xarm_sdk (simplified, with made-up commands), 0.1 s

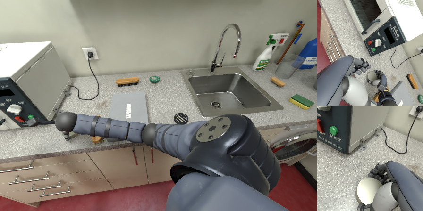R 679 -118 19, 25 27 -93, 81 -59 4, 66, tips 15 7 124, 22 86 125, 4 89 125, -12 85 121, -28 85 109. L 607 52 282, -1 -93 -36, -81 -21 55, 89, tips 15 5 125, 21 -99 126, 4 -98 126, -13 -99 122, -28 -99 105. Camera 99 -66 566, 43 -58 -69, -80 -60 0
right.set_servo_cartesian([678.8, -118.3, 19.1, 177.3, -21.3, 54.7])
right.set_gripper_position(583)
right.move_thumb(15.4, 7.0, 124.2)
right.move_index(21.6, 86.3, 125.4)
right.move_middle(3.8, 89.2, 125.4)
right.move_ring(-12.0, 84.6, 121.2)
right.move_little(-27.5, 84.6, 108.8)
left.set_servo_cartesian([606.6, 51.7, 281.7, 123.4, -48.9, -26.9])
left.set_gripper_position(787)
left.move_thumb(15.2, 5.2, 124.5)
left.move_index(21.0, -99.0, 125.6)
left.move_middle(4.0, -98.4, 125.5)
left.move_ring(-12.5, -98.6, 122.0)
left.move_little(-27.6, -98.5, 105.4)

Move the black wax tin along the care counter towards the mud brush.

right.set_servo_cartesian([679.0, -118.5, 18.4, 177.4, -21.3, 54.7])
right.set_gripper_position(645)
right.move_thumb(15.4, 2.6, 124.2)
right.move_index(21.6, 90.7, 125.4)
right.move_middle(3.8, 93.6, 125.4)
right.move_ring(-12.0, 89.8, 121.2)
right.move_little(-27.6, 89.3, 108.8)
left.set_servo_cartesian([606.8, 51.6, 281.7, 123.4, -48.9, -26.9])
left.set_gripper_position(789)
left.move_thumb(15.3, 5.4, 124.4)
left.move_middle(4.1, -98.5, 125.5)
left.move_ring(-12.5, -98.4, 121.8)
left.move_little(-27.6, -98.5, 105.5)
